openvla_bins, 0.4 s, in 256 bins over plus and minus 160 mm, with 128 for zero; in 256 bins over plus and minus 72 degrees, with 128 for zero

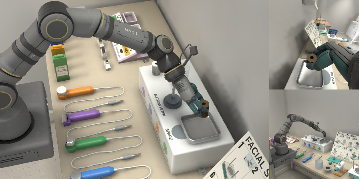R 204 50 1168, 65 55 52, -2 70 -72, 25, tips 13 18 105, 18 56 105, 3 56 105. Base. Camera 960, -1 -72 -70

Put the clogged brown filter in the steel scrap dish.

128 160 159 128 128 128 33 128 128 128 128 128 128 128 128 128 128 128 128
